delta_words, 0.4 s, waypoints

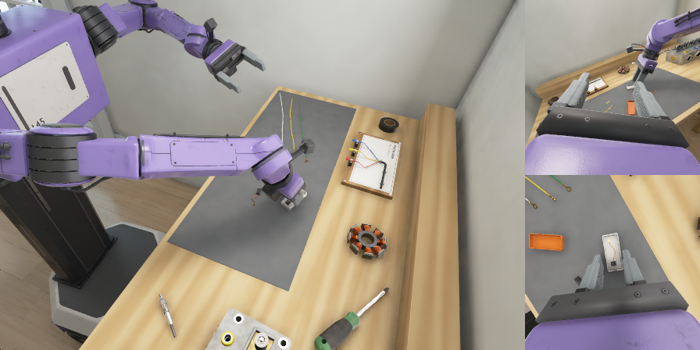R 91 595 524, 32 88 34, 73 0 -69, 36. L -21 415 768, 69 9 -72, -69 39 -61, 79. Camera 629, 3 71 70, 100 -4 0

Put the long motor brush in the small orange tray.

R left 53 up 96 near 102 tipaway 0 L right 18 down 35 near 91 tipaway 20 cw 13 tipleft 12 close 7
